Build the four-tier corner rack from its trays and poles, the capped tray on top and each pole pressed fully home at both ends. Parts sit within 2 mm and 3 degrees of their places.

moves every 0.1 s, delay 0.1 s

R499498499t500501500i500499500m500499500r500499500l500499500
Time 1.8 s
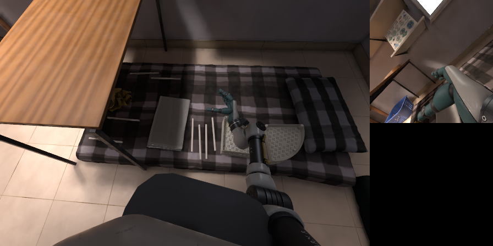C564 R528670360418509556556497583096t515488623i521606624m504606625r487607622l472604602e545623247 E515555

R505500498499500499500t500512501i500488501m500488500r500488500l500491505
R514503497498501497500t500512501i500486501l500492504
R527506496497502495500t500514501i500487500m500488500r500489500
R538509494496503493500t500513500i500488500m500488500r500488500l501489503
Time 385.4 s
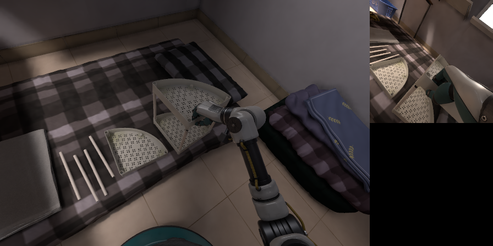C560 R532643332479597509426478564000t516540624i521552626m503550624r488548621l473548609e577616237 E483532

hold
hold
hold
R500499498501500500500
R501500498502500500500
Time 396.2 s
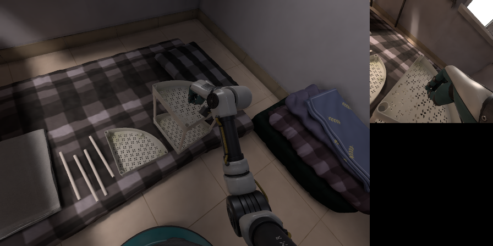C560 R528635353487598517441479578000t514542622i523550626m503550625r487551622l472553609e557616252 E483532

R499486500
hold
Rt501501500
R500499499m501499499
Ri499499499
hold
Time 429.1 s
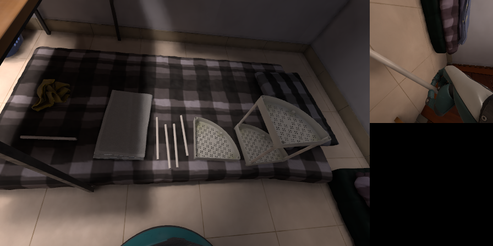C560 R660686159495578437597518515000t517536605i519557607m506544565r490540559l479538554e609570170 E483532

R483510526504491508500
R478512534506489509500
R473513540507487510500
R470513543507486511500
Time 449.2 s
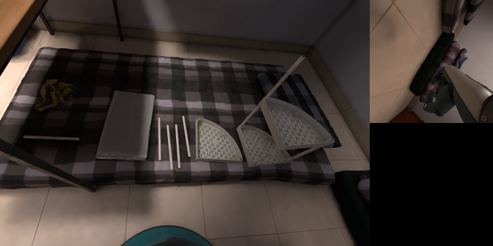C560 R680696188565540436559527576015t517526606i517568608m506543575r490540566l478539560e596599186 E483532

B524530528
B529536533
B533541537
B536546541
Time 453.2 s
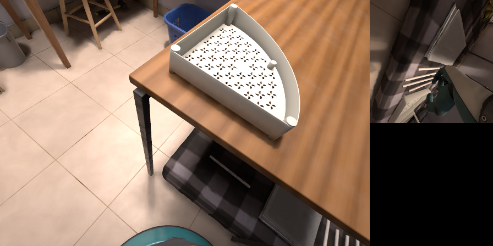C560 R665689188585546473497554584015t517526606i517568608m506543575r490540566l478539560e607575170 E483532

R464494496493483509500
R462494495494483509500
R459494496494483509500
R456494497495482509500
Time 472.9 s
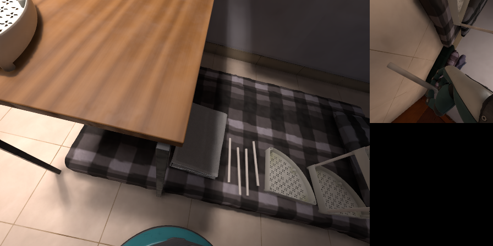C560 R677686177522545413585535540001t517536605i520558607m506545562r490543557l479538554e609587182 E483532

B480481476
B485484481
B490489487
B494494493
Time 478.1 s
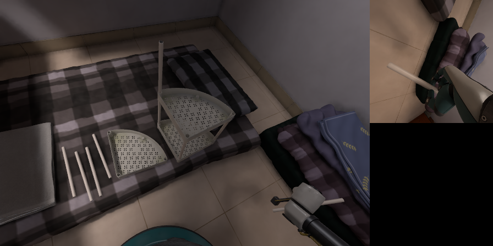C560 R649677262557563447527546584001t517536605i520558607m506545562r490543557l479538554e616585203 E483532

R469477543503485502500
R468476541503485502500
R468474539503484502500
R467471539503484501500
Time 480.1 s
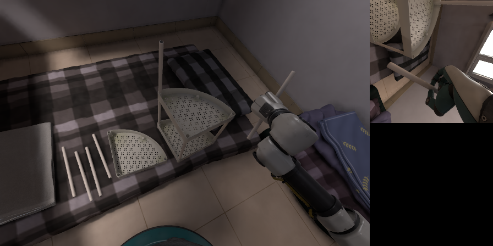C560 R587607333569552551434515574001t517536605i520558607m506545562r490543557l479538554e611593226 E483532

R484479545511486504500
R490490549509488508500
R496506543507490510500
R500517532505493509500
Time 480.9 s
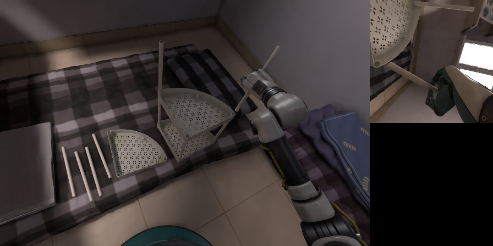C560 R582611358549551571420493560001t517536605i520558607m506545562r490543557l479538554e597604235 E483532

hold
hold
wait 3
R500498498
hold
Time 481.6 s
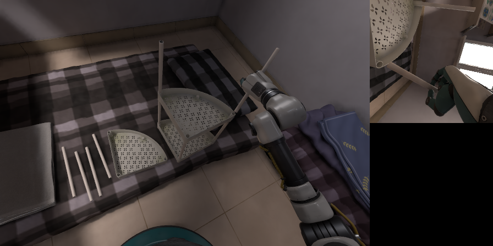C560 R582612358549551571420493560001t517536605i520558607m506545562r490543557l479538554e598604235 E483532

hold
hold
R501502500501500500500
R501506501502500499500
R501509501502500499500
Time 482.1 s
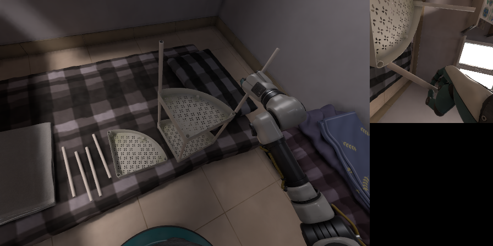C560 R583613358549551571420493560001t517536605i520558607m506545562r490543557l479538554e597605235 E483532

R501507501502500499500
R501507501
R501506500501501500500
R500503499
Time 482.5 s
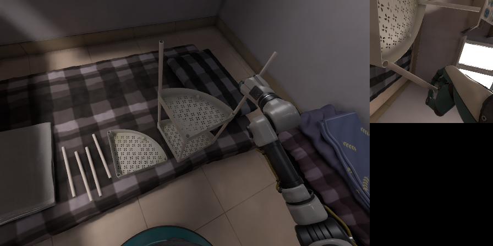C560 R583617359549549572420493560001t517536605i520558607m506545562r490543557l479538554e594607234 E483532

R500502499
R500501500
R501500502
R502499503
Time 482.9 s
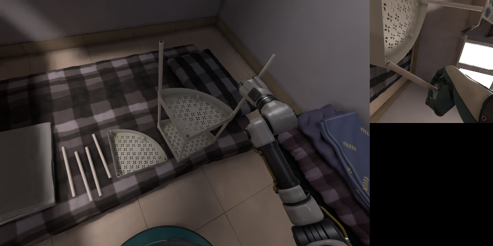C560 R583618359550548572421492560001t517536605i520558607m506545562r490543557l479538554e594608234 E483532

R502498502
R499497498503500498500
R496495494507500496500
R494495490509500494500
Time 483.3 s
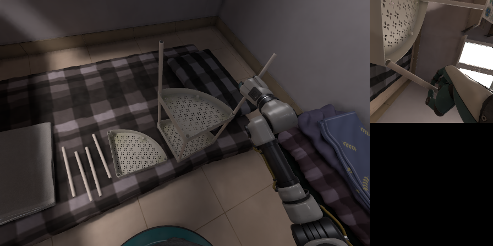C560 R584618359551546573420492560001t517536605i520558607m506545562r490543557l479538554e593609233 E483532

R494494489510500493500
R493495489510500493500
R493495489510500493500
R493495489510500494500
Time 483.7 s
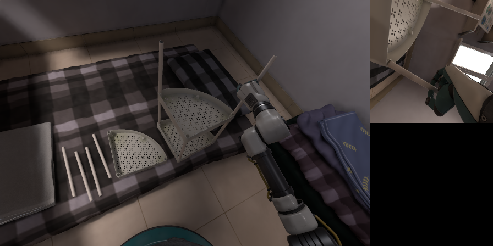C560 R581616356554530578420491559001t518536605i520558607m506545562r490543557l479538554e591611227 E483532

R494496490509500494500
R494496491509500494500
R494497491508500494500
R493498491508499494500
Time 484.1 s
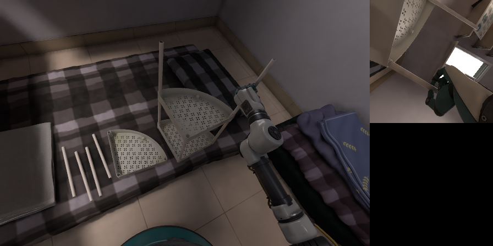C560 R579614352557515581419491558001t518536605i520558607m506545562r490543557l479538554e593610223 E483532

R493499491507499495500
R494499492507499496500
R495499492506500496500
R496500493505500497500
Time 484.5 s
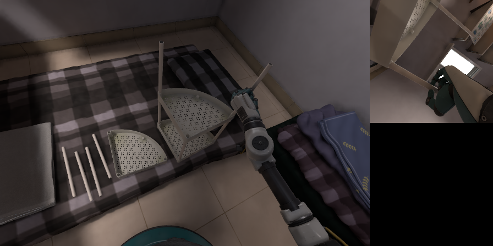C560 R576614349557503582418491557001t517536605i519558607m506545562r490543557l479538554e597608222 E483532

R496499495503500498500
R498499497502500498500
R499499498501500499500
hold
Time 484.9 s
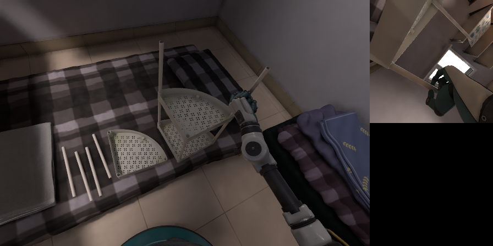C560 R575614347557498582418491556001t517536605i519558607m506545562r490543557l479538554e597608221 E483532

hold
R500501500
R500504500499500500500
R500507500
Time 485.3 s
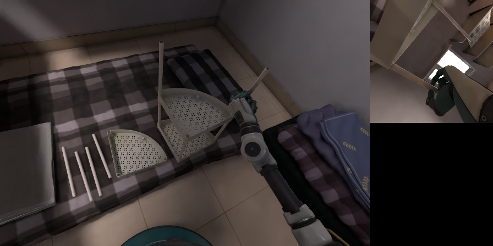C560 R575615348556499583418491556001t517536605i519558607m506545562r490543557l479538554e597608222 E483532

R500508499
R501510499
R501512499
R501512499
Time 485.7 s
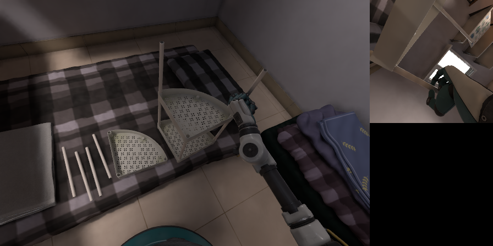C560 R575618348556499583418491556000t516536605i519558608m506545562r490543557l479538554e596608222 E483532

R501512499
hold
hold
R500502499
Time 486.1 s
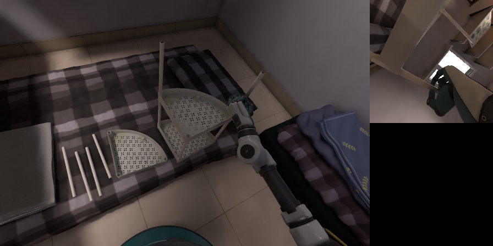C560 R575620348556499583418491556000t515537605i519558608m506545562r490543557l479538554e596608222 E483532

R500500499
hold
R500500498
hold
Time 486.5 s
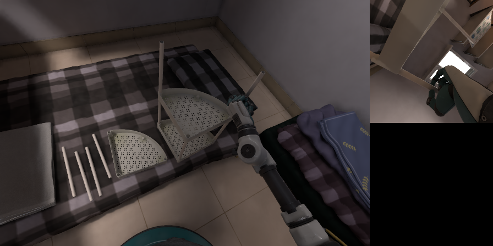C560 R575620348556499583418491556000t516536605i519558608m506545562r490543557l479538554e596608222 E483532

hold
Rt504512493i502486492l500500501
Rt501504498i500495498l500500501
Rt500499500i500501500l501500500
Rt500497502i500503500l501500500
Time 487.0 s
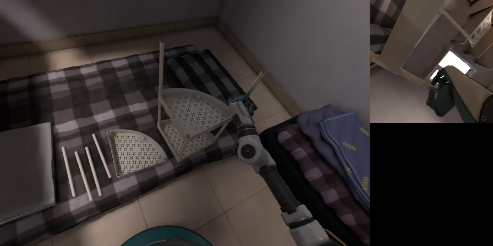C560 R575620348556499583418491556002t515535605i518559609m506545562r490543556l479538554e596608221 E483532

Rt501495501i501504499
Rt500487500i499512498m500499505r500498503l500500502
Rt501490500i499511499m500498507r500499503
Rt501494501i498506500m500499508r500498507l500501504
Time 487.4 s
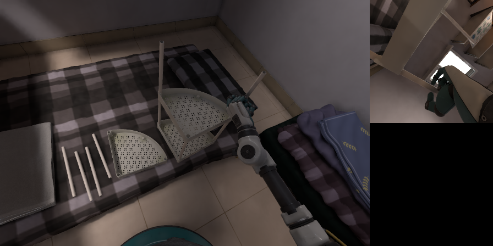C560 R575620347556499583418492556018t515524606i518570607m506544567r490542559l479538556e596608221 E483532

Rt501499500m500500506r500499505
Rt501500500m500500505r500500503l500501503
Rr500500502
Rr500500502
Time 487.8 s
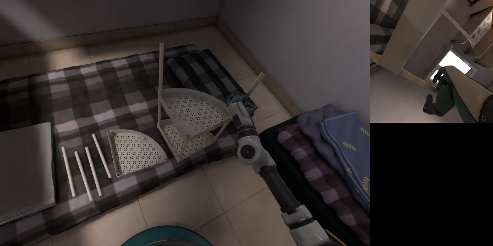C560 R575620347556499583418491556019t517523606i517571608m506543574r490541564l478539559e596608221 E483532

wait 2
R499498498r500499501
R495498492
R490497485
R487493479
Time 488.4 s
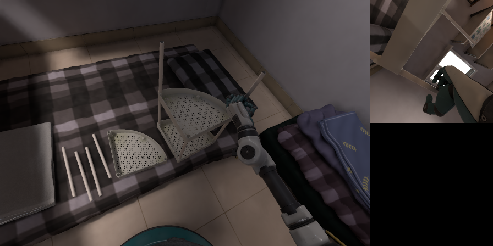C560 R574620346556499583418491556019t517523606i517571608m506543574r490540566l478539560e595609219 E483532

R486488478
R486479480
R488472482
R490473486
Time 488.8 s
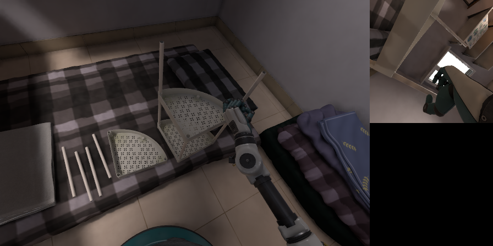C560 R568614337556500583418491556019t517523606i517571608m506543574r490540566l478539560e594610212 E483532

R493479489
R496487494
hold
hold
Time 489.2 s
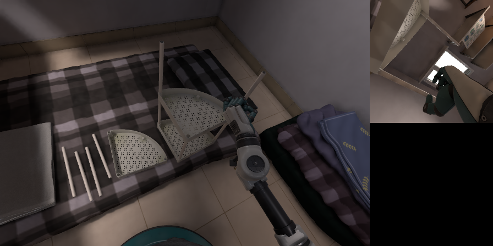C560 R566608334556500583418491556019t517523606i517571608m506543574r490540566l478539560e592611210 E483532

hold
R502505493497502502500t500502500i500498500
R506513485494504503500t500506499i501494498m500500498r500501498l500500498
R510523475490506505500t500502499i500498499m500501500r500501500l501500500
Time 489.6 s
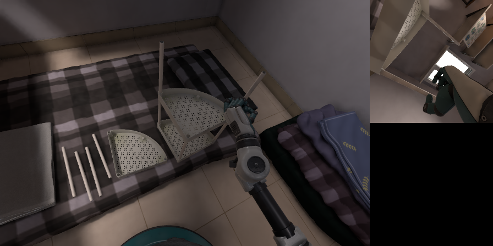C560 R567611331559504581419492559016t517525606i517569607m506543574r490540566l478539559e591611207 E483532

R513529470487507506500t501506498i501494498m500500498r500500498l501500498
R514535466485507506500t500499500i500499500m500500501r500500501l500500501
R515537465484508506500t500503500i500495500m500500499r500500499l500500499
R515539464482508506500t500497502i500503502m500500502r500500501l500500501
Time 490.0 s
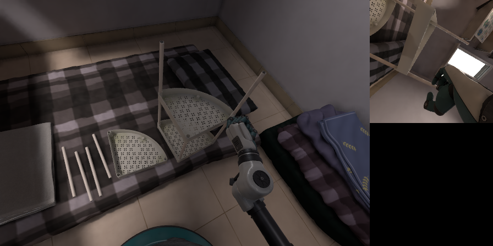C560 R573626318565525572426498567011t517528605i518565606m506543573r490540565l479539559e590610194 E483532

R514539464482507505500i499503501
R512539464482506505500
R512540465481506505500t500499500
R511541466481506505500
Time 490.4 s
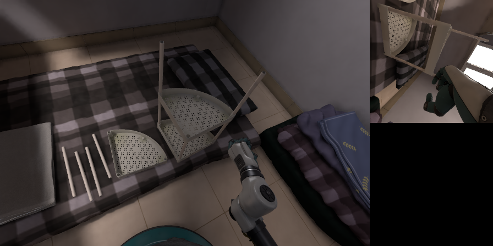C560 R579644303568547556432511573015t517526607i517568607m506543575r490540566l479539559e587607185 E483532

R510542467481505504500
R509541469481504504500
R508541470480505505500
R508539471480505505500
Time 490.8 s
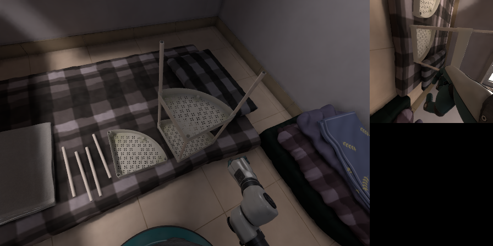C560 R582662289567565536436526572015t517526606i517568607m506543575r490540566l479539559e585606181 E483532

R509539472481505504500
R509536472481506503500
R508533472481506503500
R507528472482506503500
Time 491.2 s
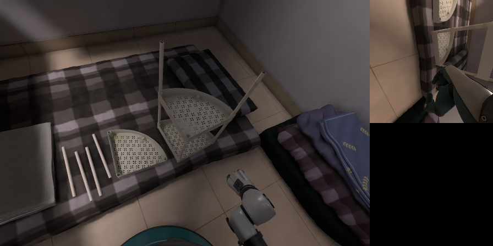C560 R586678276565575512439542568015t517526606i517568607m506543575r490540566l479539559e585607182 E483532

R506523472483505503500
R504516477487504502500
R502510483491503501500
R500505490495502501500
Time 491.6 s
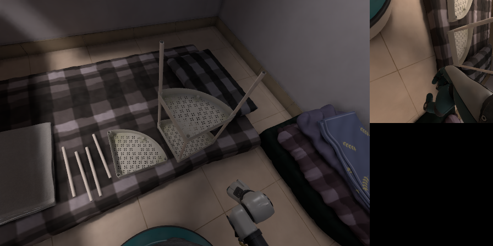C560 R587687266563577493442553562015t517526606i517568607m506543575r490540566l479539559e585608183 E483532

hold
hold
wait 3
R500498501
hold
